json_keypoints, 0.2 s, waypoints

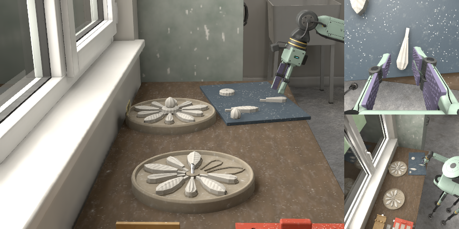R 565 -276 66, 30 14 -94, 40 -92 -1, 40. Base. Camera 268 1576 582, 34 -89 -31, -94 -35 -3
{"arm": {"points": [528.9, -292.9, 178.7, 553.5, -248.8, 65.8, 577.4, -303.6, 65.5]}, "base": [0.0, 0.0, 0.000]}

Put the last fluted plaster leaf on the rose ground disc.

{"arm": {"points": [528.2, -294.0, 169.6, 552.7, -250.0, 56.7, 576.7, -304.7, 56.4]}, "base": [0.0, 0.1, 0.000]}
